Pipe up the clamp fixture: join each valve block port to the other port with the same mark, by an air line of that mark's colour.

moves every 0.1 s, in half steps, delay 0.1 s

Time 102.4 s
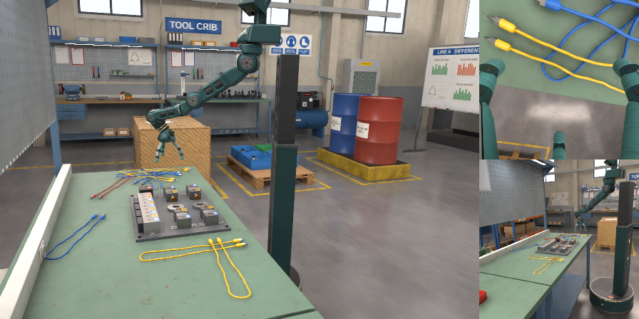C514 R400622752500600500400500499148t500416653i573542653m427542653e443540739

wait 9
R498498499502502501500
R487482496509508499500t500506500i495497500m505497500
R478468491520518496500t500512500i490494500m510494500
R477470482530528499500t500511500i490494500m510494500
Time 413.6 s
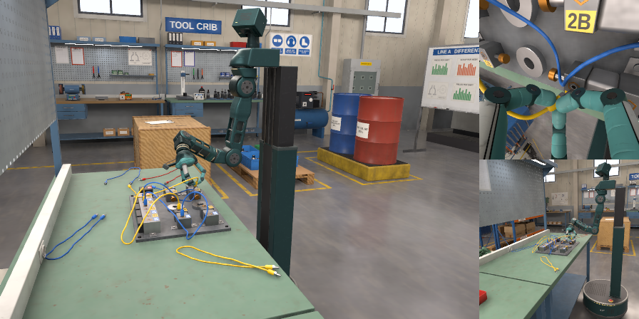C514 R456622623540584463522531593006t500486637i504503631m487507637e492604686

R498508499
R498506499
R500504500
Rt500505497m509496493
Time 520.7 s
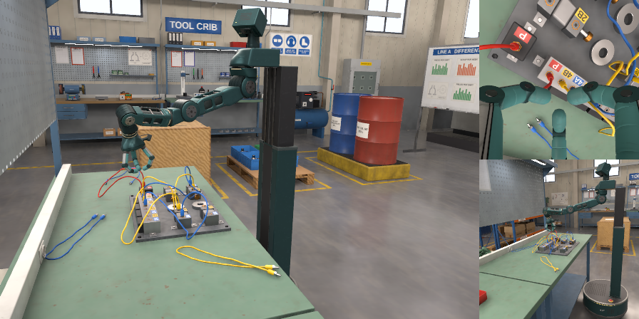C514 R402599604528596494541482411024t500480636i517510636m483510636e444543635

R486440523452502459500
R487456525449504462500
R489466526447506463500
R491474528448510466500
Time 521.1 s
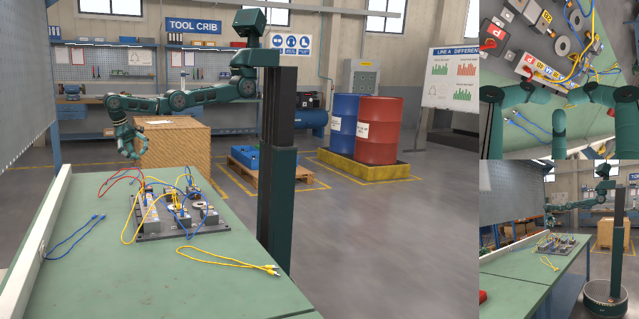C514 R400587608555574462527441424024t500480636i517510636m483510636e432534648

R490476530447514470500
R487480534446516472500
R484484537446520474500
R481486538447526474500
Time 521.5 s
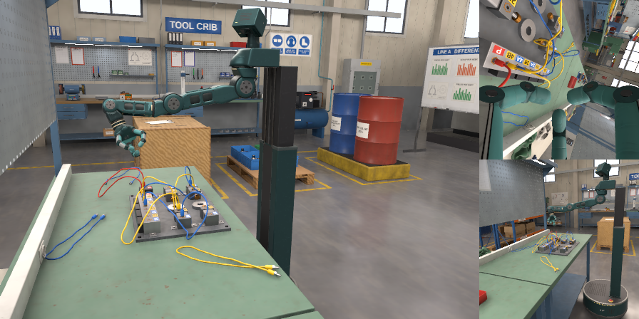C514 R398581614562539432503412453024t500480636i517510636m483510636e425538664

R479488539449530475500
R475490542453534476500
R477494545458538474500
R481500546462540469500
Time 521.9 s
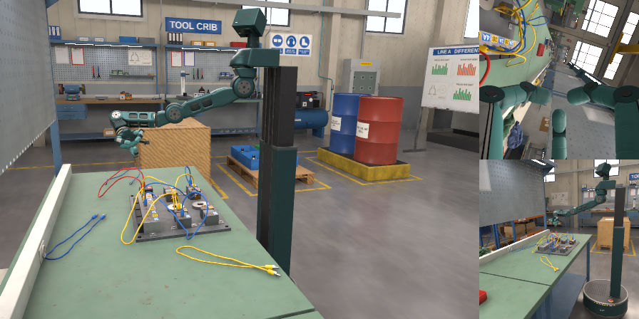C514 R392577622547499412478403489024t500480636i517510636m483510636e425551679

R484504547466540463500
R493506548471538459500
R501508549477536455500
R505508548485532451500
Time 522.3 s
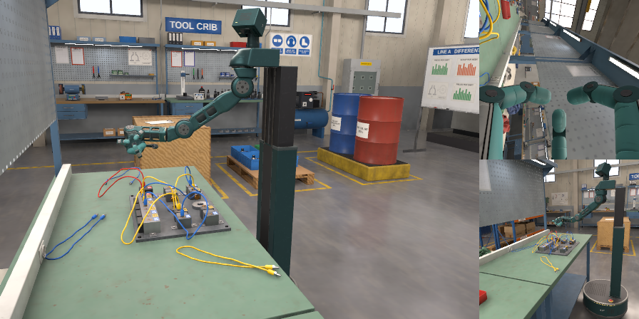C514 R388577633514469406453414521024t500480636i517510636m483510636e435570690

R507508549488528446500
R503506547493524443500
R497506547496522442500
R490508549500518441500
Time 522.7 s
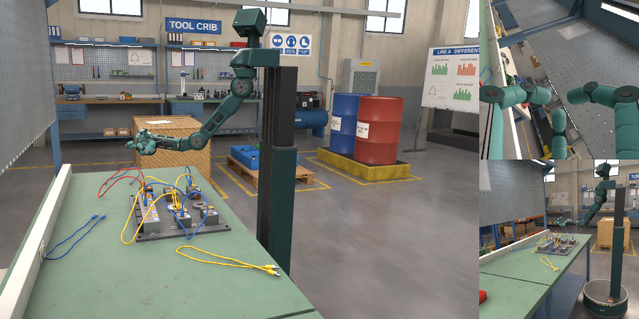C514 R388578644480465408429441538024t500480636i517510636m483510636e451586696

R484512549504516438500
R478514548505516439500
R476516547507516439500
R476516547509514440500
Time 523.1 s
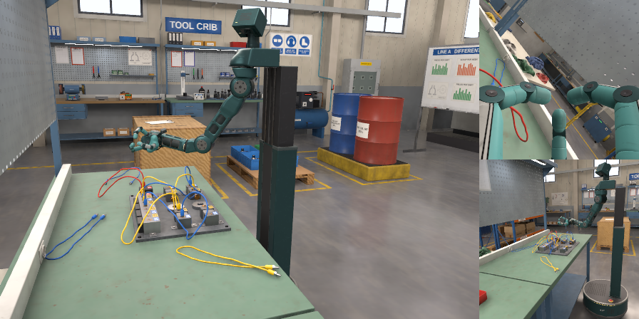C514 R383581655456484412415476547024t500480636i517510636m483510636e458591701

R477518545509512440500
R480520542509514440500
R483522539512514439500
R487522534512514439500
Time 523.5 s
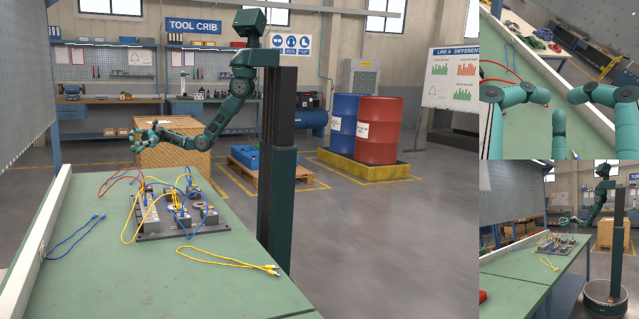C514 R378586664446514417417511555024t500480636i517510636m483510636e457590704

R489522532509516440500
R492522531509516440500
R493524529509516440500
R491528527509518440500
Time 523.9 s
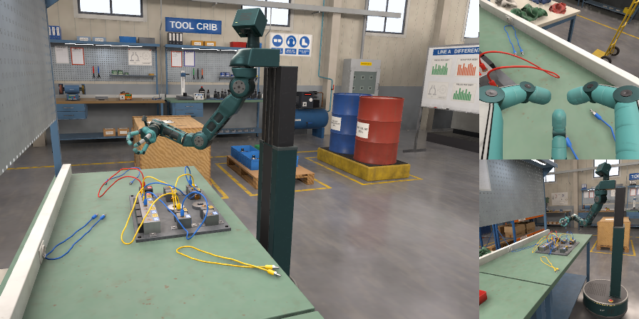C514 R376592672451545425436540566024t500480636i517510636m483510636e455587707

R491530527509518440500
R491534528509518440500
R490538530511520441500
R492548531511520442500
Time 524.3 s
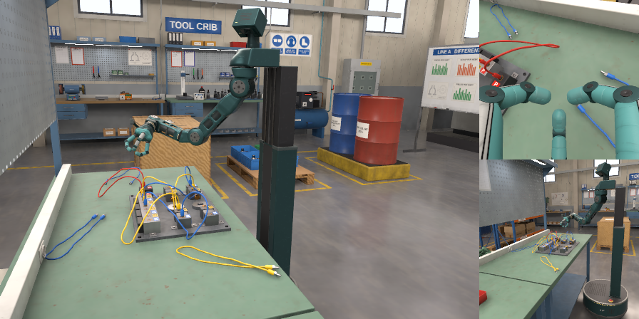C514 R374600678468569435468556576024t500480636i517510636m483510636e449583709

R494554532511518442500
R498556531510516451500
R502552526508514463500
R501534515505508478500
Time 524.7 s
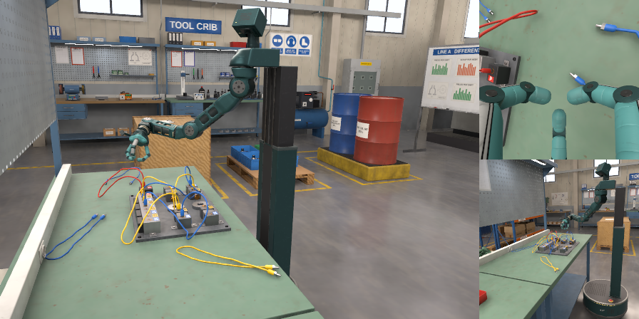C514 R374612685491582444502556583024t500480636i517510636m483510636e442575712

R501512504
hold
R501500498502500501500
R500500500
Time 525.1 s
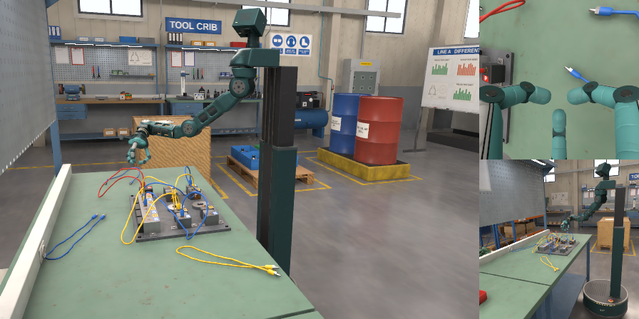C514 R374615686495584446507554584024t500480636i517510636m483510636e441573712

hold
R500508500e502510501
R500522500e502524501
R500538500e500538500
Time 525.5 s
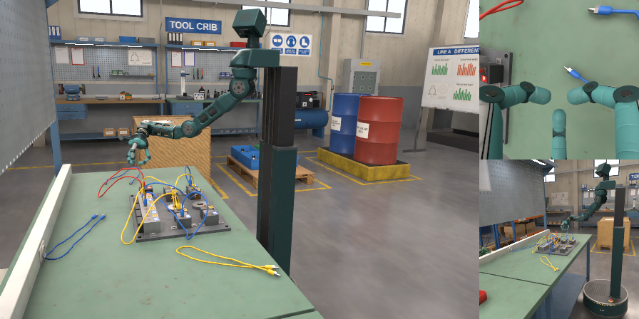C514 R374617686495584446507554584024t500480636i517510636m483510636e441574712

R500548500e500544500
R500550500e500544500
R500544500e500542500
R500532500e500542500
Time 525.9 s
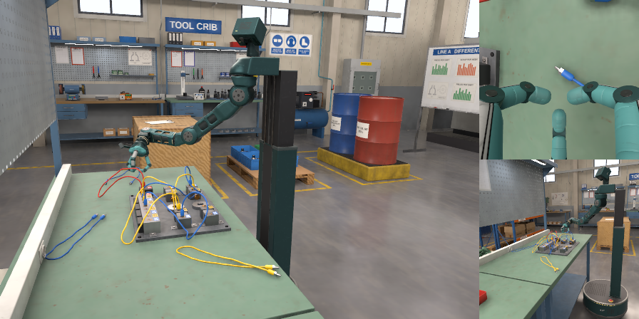C514 R374627686495584446507554584024t500480636i517510636m483510636e441583712

R500514500e500526500
hold
hold
hold
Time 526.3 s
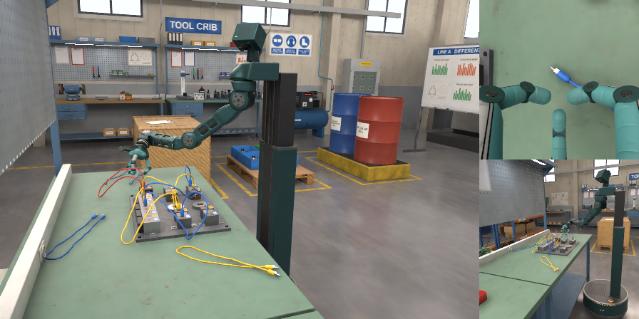C514 R374630686495584446507554584024t500480636i517510636m483510636e441588712

R500502500
hold
R493510489
R483520473
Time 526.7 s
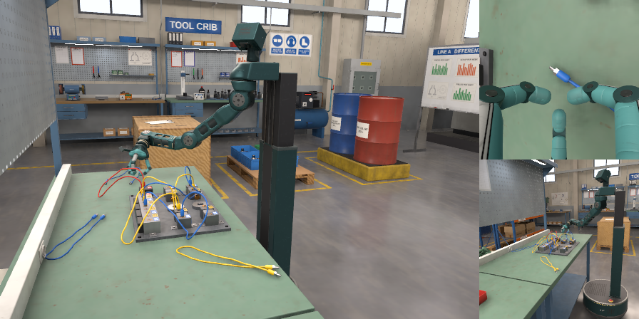C514 R374630686495584446507554584024t500480636i517510636m483510636e441588712

R480524466
R477524467498500499500
R483524480
R494520492
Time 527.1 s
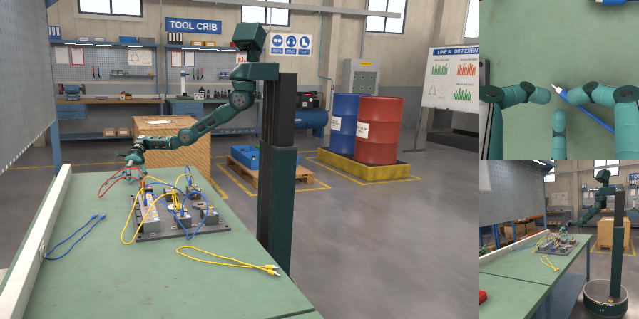C514 R369636679496584445507555583024t500480636i517510636m483510636e436584710

R500516500
R502512501
hold
R500504500
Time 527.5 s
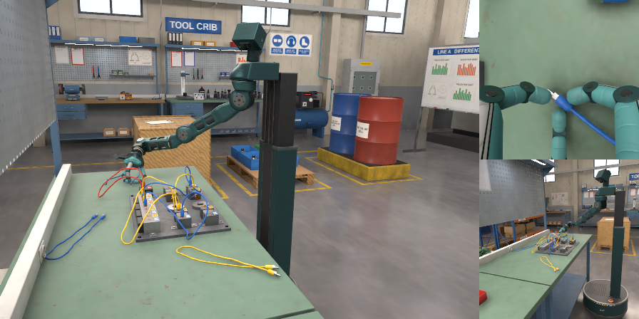C514 R369638679495584445507555583024t500480636i517510636m483510636e434580710

hold
Ri501500501
Rt500502500i500500501m501499500
Rt500505500i496498501m504498500
Rt500505500
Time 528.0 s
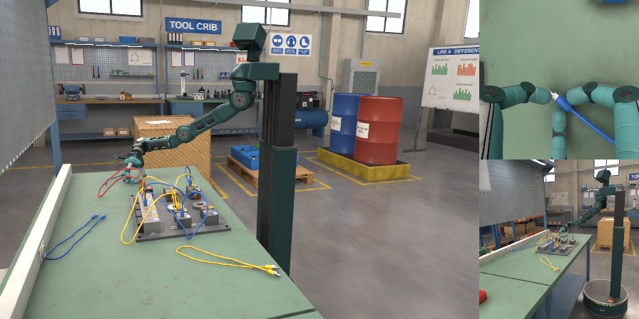C514 R369639679495584445507555583022t500481636i517510636m483510636e434580710

Rt500504500i496498500m504498500
Rt500504500i495497500m504498500
Rt500504500m504498500
Rt500500499i497498498m502499498
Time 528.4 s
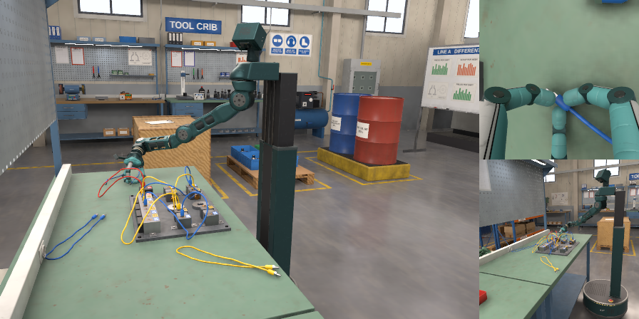C514 R369639679495584446507555583012t500486636i513507637m487508637e434580710

Rt500503497i493496494m507496494
Rt500505495i489494490m511494490
Rt500506496
Rt500503498
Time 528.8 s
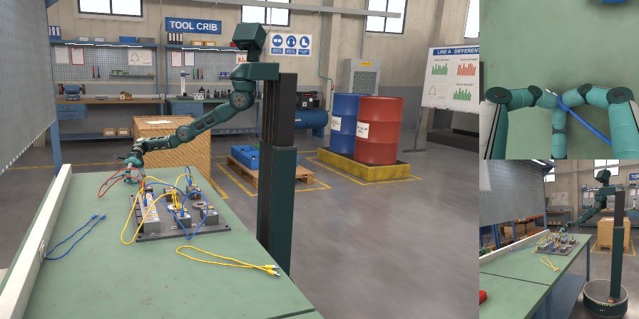C514 R369639679495584445507555583009t500490633i512507636m487508636e434580710

Rt500501500i489494490m511494491
Rt500499501m512494491
R501498498i488494491
R501492498t500499502i489494491m512494491
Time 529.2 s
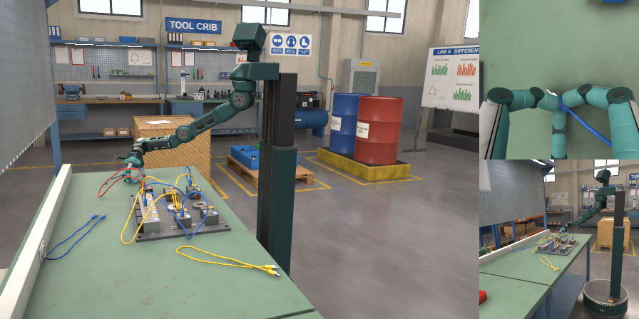C514 R369639679496584445507555583008t500491632i512507636m487507636e434580710

R500480500i488494491
R502472501i488494490m512494490
R519474500502500501500i488494490m513494490
R539482498504502499500i488495490m513494490
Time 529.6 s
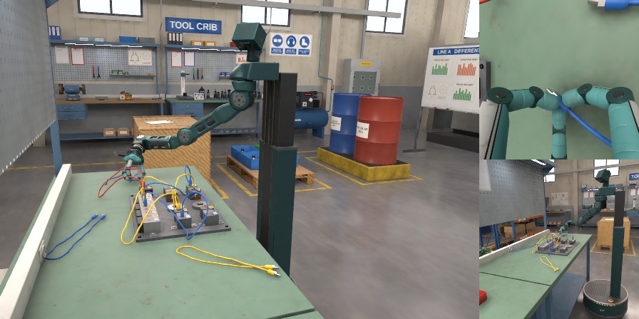C514 R369634679495584446507555583009t500491632i512507636m487507636e436583709

R558490498507504498500i488495490m513494490
R571496496507506498500i488495490m513494490
R569502495509508499500i488495490m513494489
R556506495506506500500t500500502i488495490m513494490
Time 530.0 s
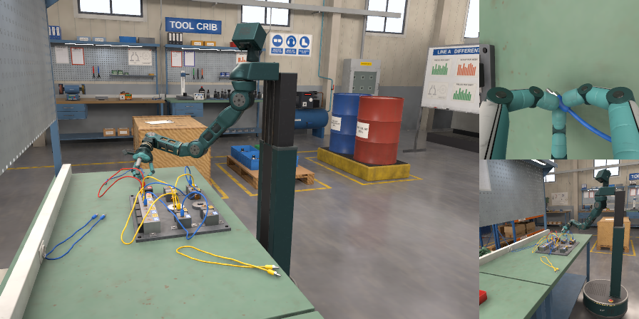C514 R383633679494587450511550586009t500491632i512507636m487507636e449598706

R535506497504504499500i488495490m513494490
R513504500i488495490m513495489
Ri488495490m513495489
Ri487495490m513495489
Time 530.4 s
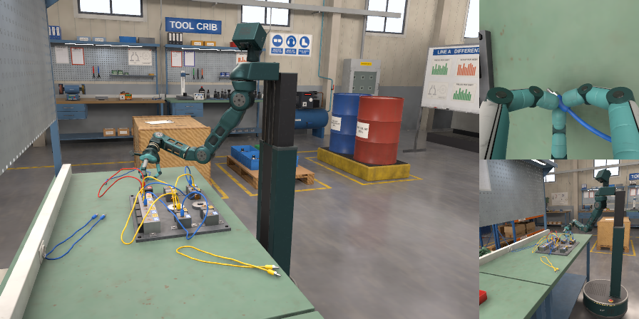C514 R389634679493588453514547587009t500490633i512507636m487507636e458605704

R500498500i487495490m514495489
Ri488496490m513495489
Ri487496490m513495489
Ri487496490m513495490
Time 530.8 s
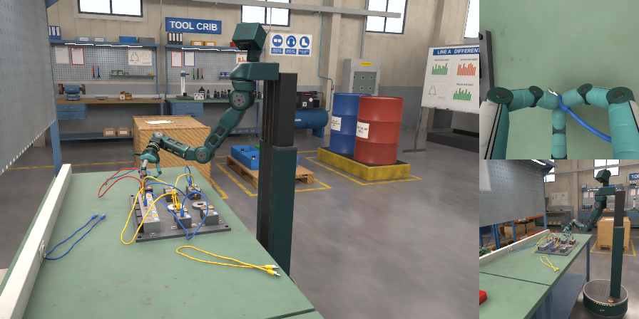C514 R389634679493588453514547587009t500490634i512507636m487507636e458605704

R500498500i487496490m513495490
R500486500i487496490m513495490e500486500
R500470500i487496490m514495490e500470500
R500458500t500500501i487496490m514495490e500460500
R500450500i487496490m514495490e500458500
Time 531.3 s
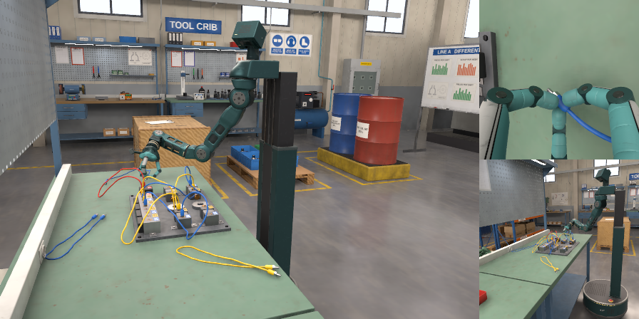C514 R389630679493588453514547587009t500490634i512507636m487507636e458602704

R500450500i487496490m514496489e498458499
R500458500i487496490m514496489e500460500
R500462500i486496490m514496489e500460500
R500462500i486496489m514496489e502460501
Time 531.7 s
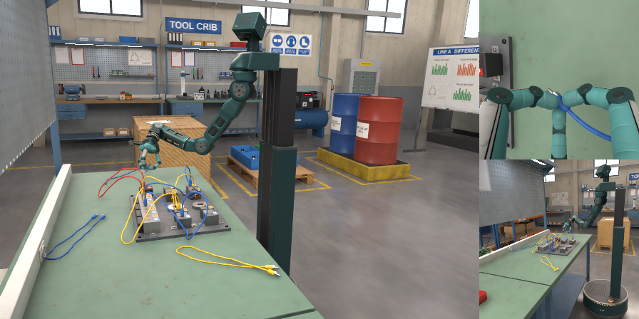C514 R389620679493588453514547587009t500490634i512507636m487507636e457593704

R500460500i486496489m514496489e500460500
R500460500t500499501i487496490m514496489e500462500
R500462500i487496490m514496489e500462500
R500462500i486496490m514496489e503462499
